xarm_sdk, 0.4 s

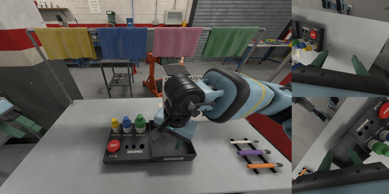R 368 -99 999, 0 0 -100, 58 81 -1, 51. L 417 409 1023, 1 -36 -93, 0 93 -36, 75. Base. Camera 195 -7 1336, 79 -4 -62, -5 -100 0
right.set_servo_cartesian([368.0, -98.7, 998.7, -179.7, 0.0, 144.5])
right.set_gripper_position(393)
left.set_servo_cartesian([417.2, 408.8, 1023.1, -159.2, 0.4, 180.0])
left.set_gripper_position(581)
base.move(0.0, 0.0, 0.0)

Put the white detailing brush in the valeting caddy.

right.set_servo_cartesian([368.0, -97.1, 998.8, -179.6, 0.0, 144.5])
left.set_servo_cartesian([417.2, 410.4, 1022.5, -159.1, 0.4, 180.0])
base.move(-4.2, -14.6, -0.1)
